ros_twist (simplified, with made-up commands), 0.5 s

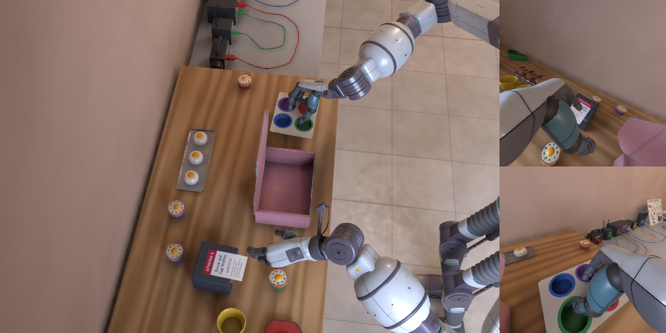R 699 -285 61, 39 31 -87, 62 -78 0, 26, tips 22 25 153, 22 90 155, 9 54 85. L 748 263 166, 46 -53 -72, -76 -65 0, 48, tips 22 -11 153, 22 -104 155, 8 -55 93. Base. Camera 695 956 1582, 7 -55 -83, -99 -12 -1

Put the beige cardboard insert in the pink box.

right_twist: {linear: {x: -0.035, y: 0.120, z: 0.121}, angular: {x: 0.02, y: 0.01, z: 0.05}}
right_gripper: {position: 0.011}
right_thumb: {thumb_x: 0.000, thumb_y: 0.000, thumb_z: 0.000}
right_index: {index_x: 0.000, index_y: 0.000, index_z: 0.000}
right_middle: {middle_x: 0.000, middle_y: 0.002, middle_z: -0.008}
left_twist: {linear: {x: 0.219, y: -0.074, z: -0.046}, angular: {x: 0.01, y: -0.01, z: -0.28}}
left_gripper: {position: 0.048}
left_thumb: {thumb_x: 0.000, thumb_y: 0.000, thumb_z: 0.000}
left_index: {index_x: 0.000, index_y: 0.000, index_z: 0.000}
left_middle: {middle_x: 0.000, middle_y: 0.000, middle_z: 0.000}
cmd_vel: {linear: {x: 0.000, y: 0.000}, angular: {z: 0.000}}
